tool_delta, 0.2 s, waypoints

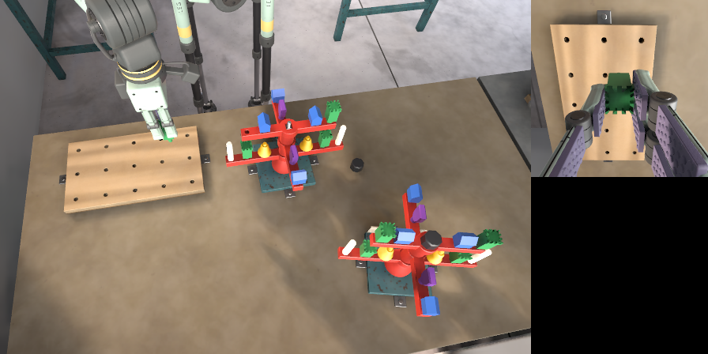R -181 578 408, -1 100 0, 19 0 -98, 22. Camera 776, 2 89 46, 100 -2 0

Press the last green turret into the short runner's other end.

R560509476500501500478
